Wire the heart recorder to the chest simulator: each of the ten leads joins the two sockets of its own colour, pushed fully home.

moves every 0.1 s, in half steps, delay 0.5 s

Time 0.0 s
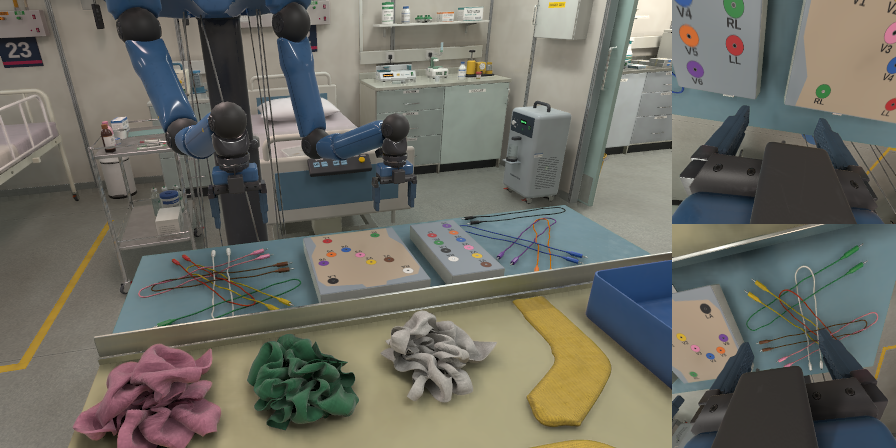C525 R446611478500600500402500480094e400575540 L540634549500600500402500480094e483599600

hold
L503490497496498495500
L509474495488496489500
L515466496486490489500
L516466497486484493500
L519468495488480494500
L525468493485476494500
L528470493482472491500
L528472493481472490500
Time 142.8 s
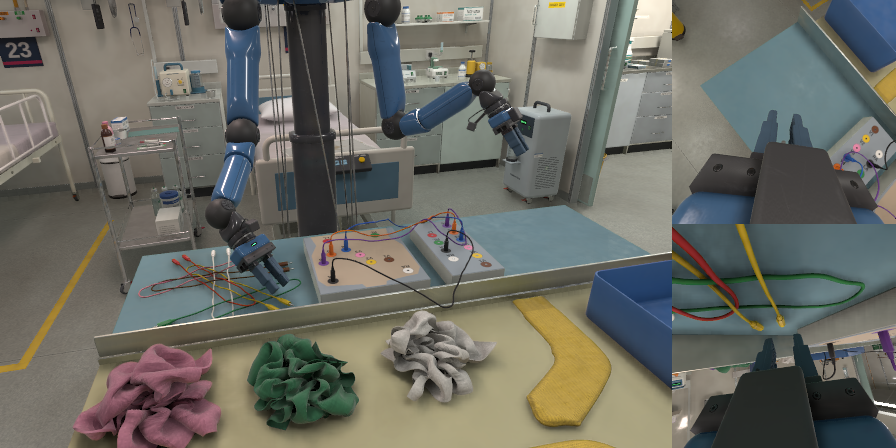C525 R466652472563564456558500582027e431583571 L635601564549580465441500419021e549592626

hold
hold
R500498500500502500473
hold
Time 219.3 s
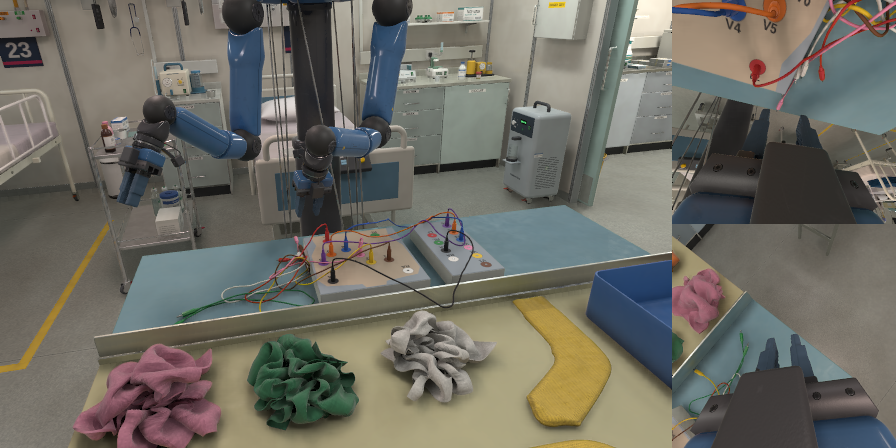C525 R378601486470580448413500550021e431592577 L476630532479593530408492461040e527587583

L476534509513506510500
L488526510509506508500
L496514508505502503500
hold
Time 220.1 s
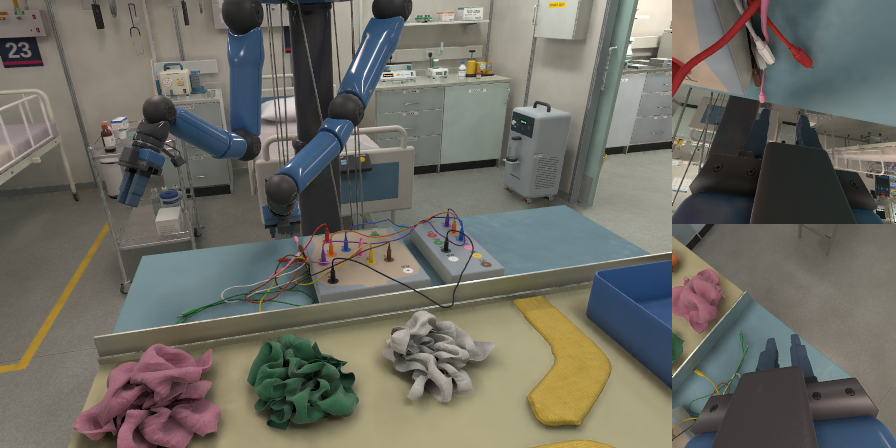C525 R378601486470580448413500550021e431592578 L458645534487577562402501478040e506565557

hold
hold
hold
L503500500
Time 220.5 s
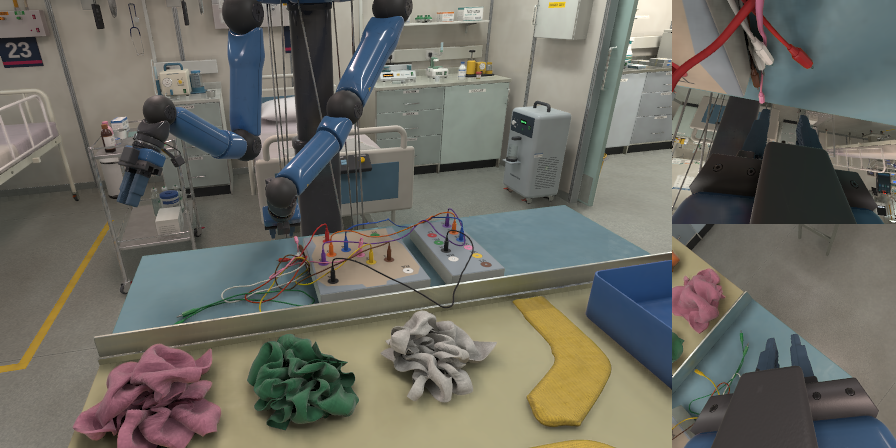C525 R378601486470580448413500550021e431592577 L459646535486577563402500478040e506564557

hold
L501500502
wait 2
L511500514
L522502531
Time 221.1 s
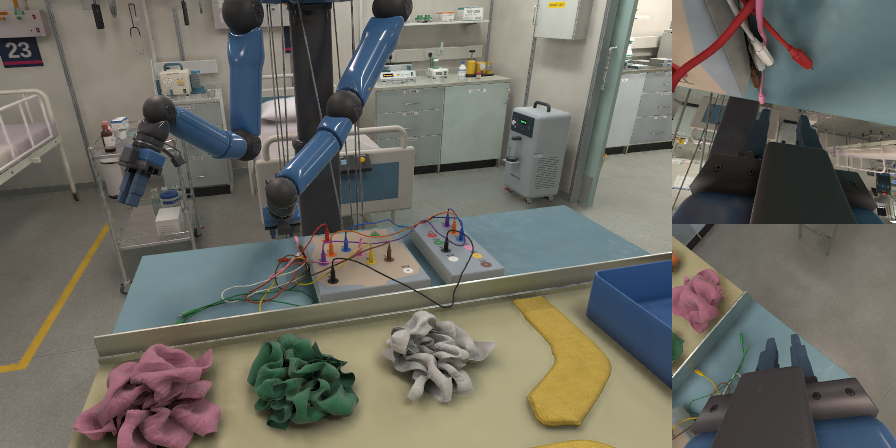C525 R378601486470580448413500550021e431592577 L459646535486577563402500478040e506563556

L531506542
L533510543
L530514540
L524514532
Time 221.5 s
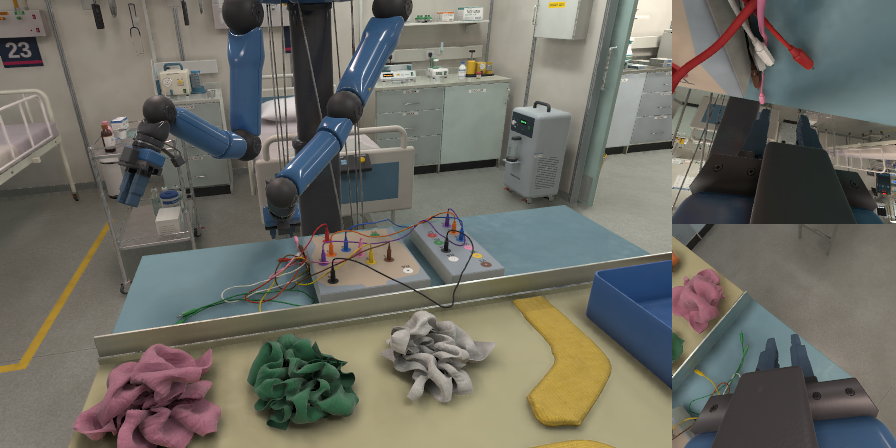C525 R378601486470580448413500550021e431592577 L459646535486577563402500478040e506564557

L514508517501500502500
hold
L499500498500500500500
hold
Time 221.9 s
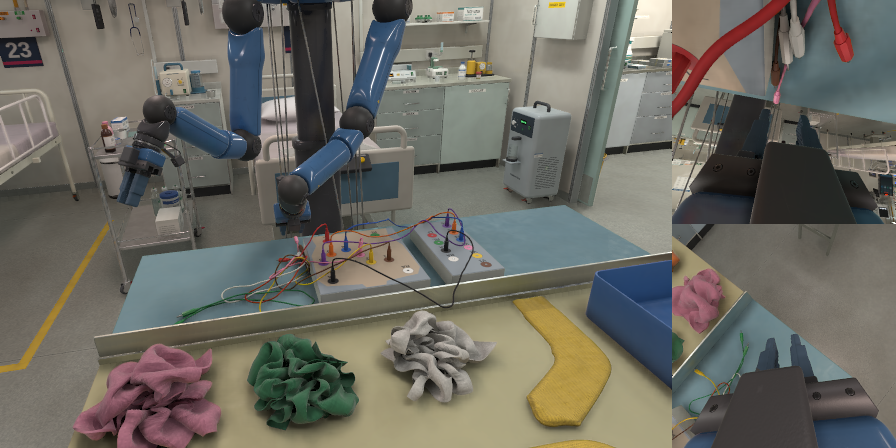C525 R378601486470580448413500550021e431592577 L466648544486577563402500478040e515577569

hold
hold
L497508513500500500487
L493516523
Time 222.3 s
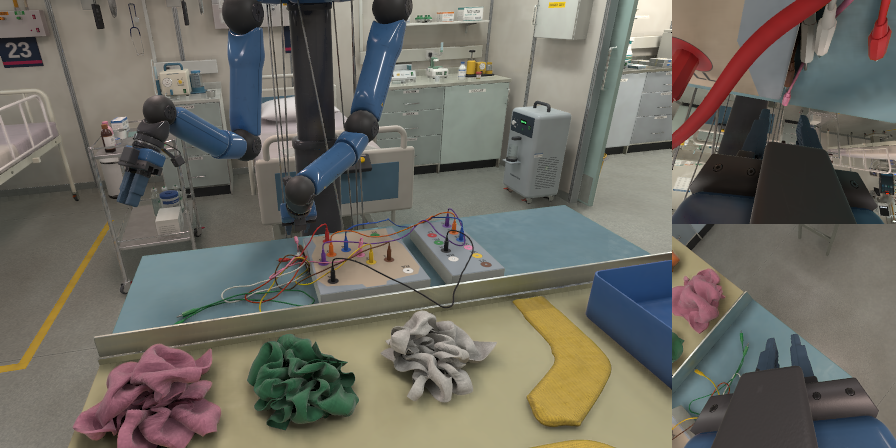C525 R378601486470580448413500550021e431592577 L468649547486576563402500478040e518581574

L493522523
L495526519
L497528513
L499528506
L498522501
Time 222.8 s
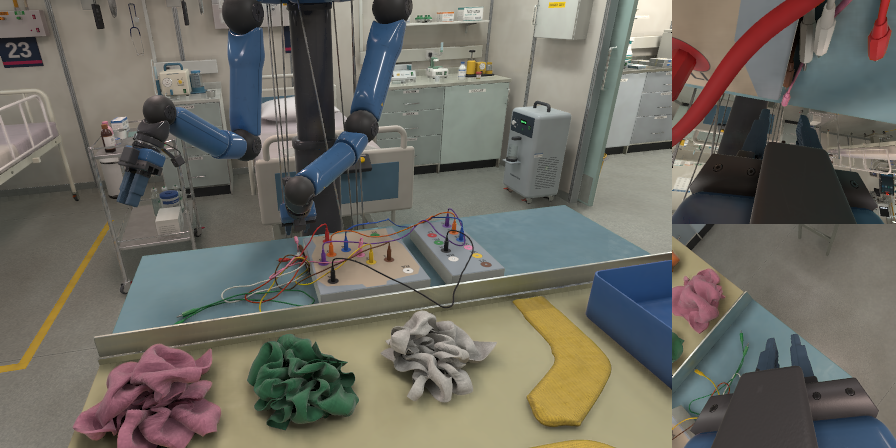C525 R378601486470580448413500550021e431592577 L468650548486577563402500478040e518581574

L500516500
hold
hold
L501500502500500500473
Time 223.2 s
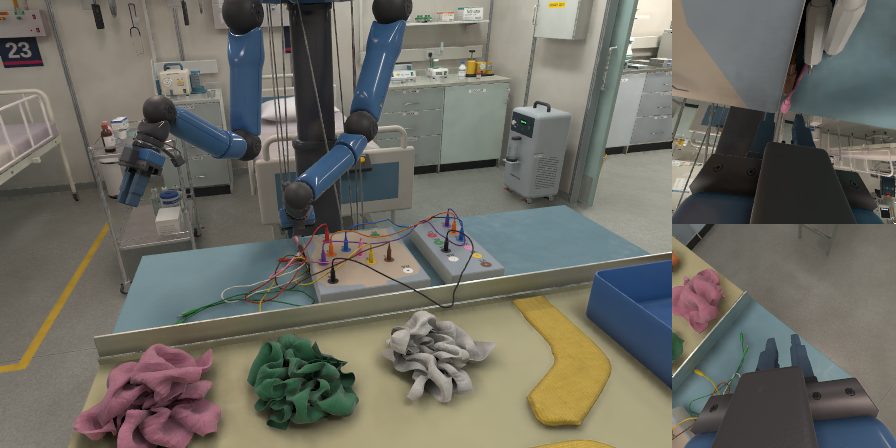C525 R378601486470580448413500550021e431592577 L467656552486576563402500478027e518581576

L501500502
hold
hold
hold
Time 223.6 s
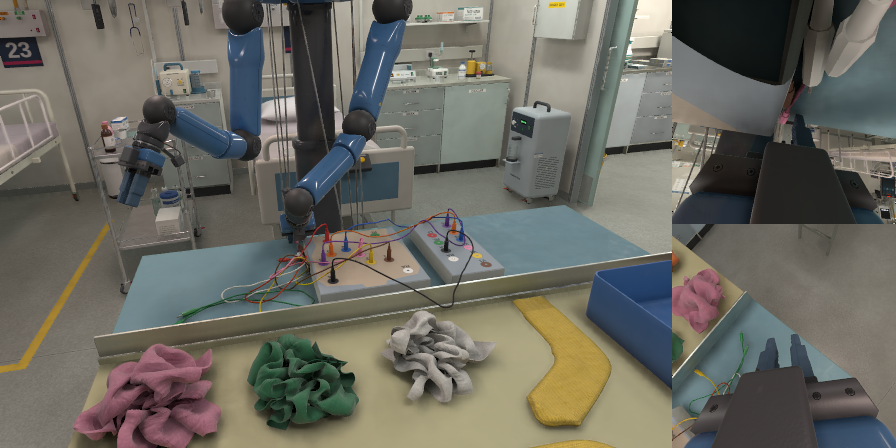C525 R378601486470580448413500550021e431592577 L466659552486576563402500478027e516580574

hold
hold
hold
L487494497
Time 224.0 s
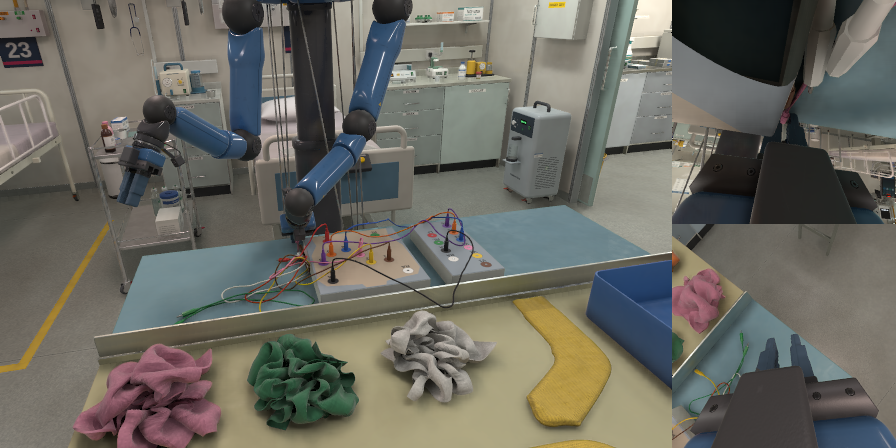C525 R378601486470580448413500550021e431592577 L467659552486576563402500478011e516580574

L475488495
L461486490
L449486485
L446482482
L451476481
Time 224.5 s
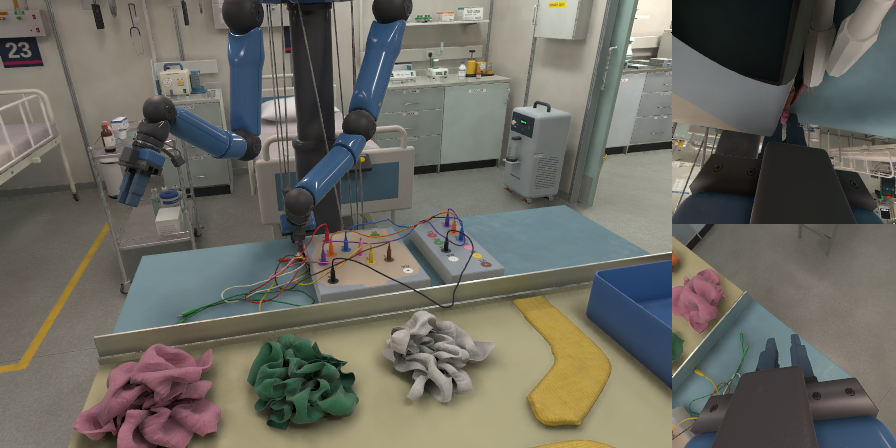C525 R378601486470580448413500550021e431592577 L466659552486576563402500478010e516580574

L461464480
L472454482498500501500
L488456489497502503500
L503458497497504505500
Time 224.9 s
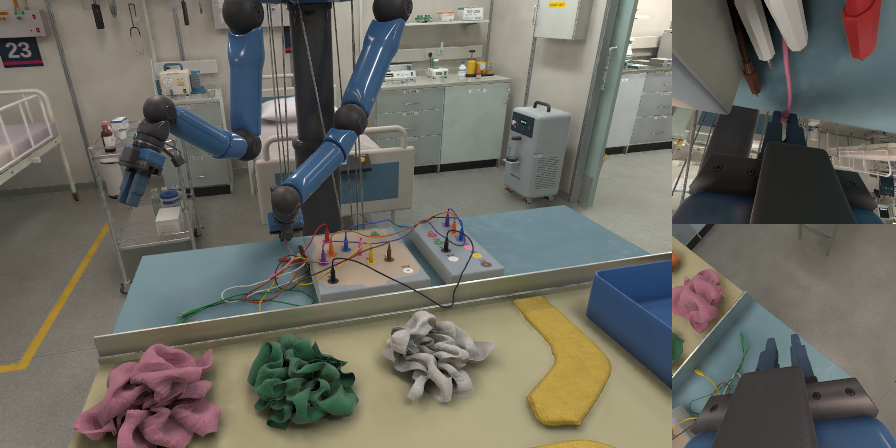C525 R378601486470580448413500550021e431592577 L457656550486576563402500478010e510575569

L517452499493506511500
L529446494490508516500
L541448490485506520500
L550450488479504522500
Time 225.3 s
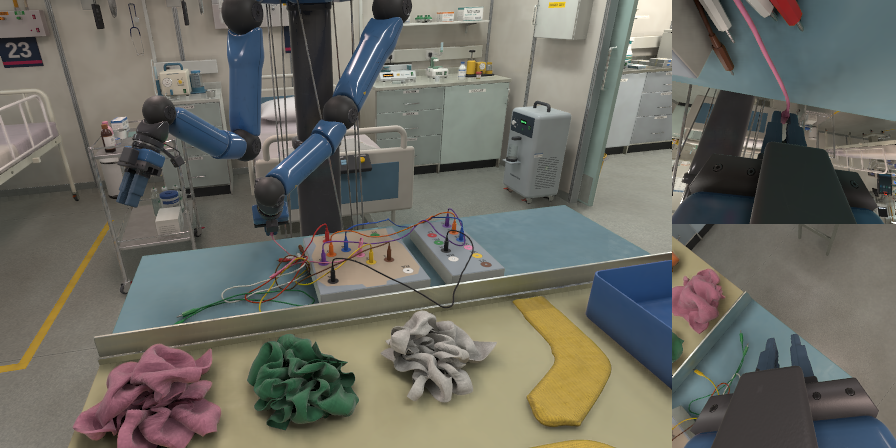C525 R378601486470580448413500550021e431592577 L449648545486577562402499479010e503568564

L558454486475504526500
L563460485472504526500
L567464484472502523500
L570466484471502521500
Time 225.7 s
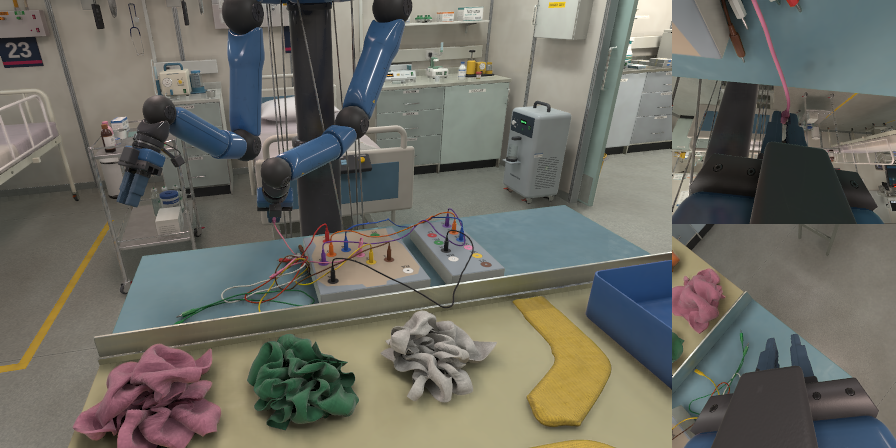C525 R378601486470580448413500550021e431592577 L453637544481580557402489483010e511577572

L574470483470504520500
L580472481468506518500
L586474479467508517500
L588476478466508515500
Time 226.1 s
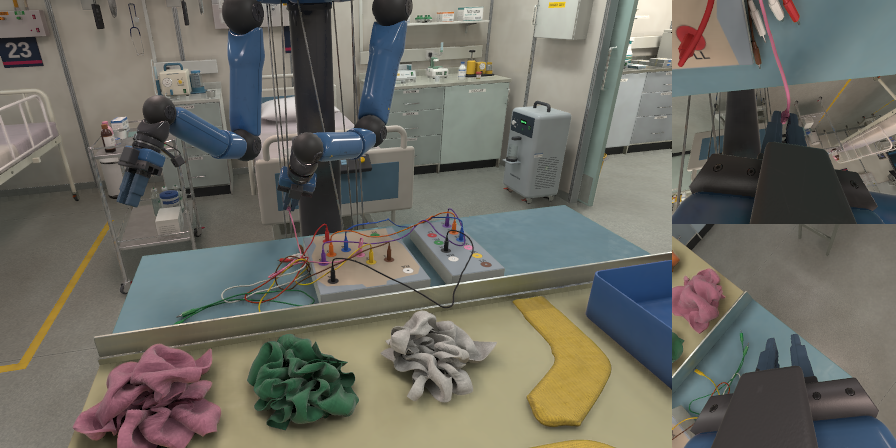C525 R378601486470580448413500550021e431592577 L466627541467585541406468490010e525586583

L590478478465508511500
L595482477465508508500
L598484477465508505500
L599486479466508502500
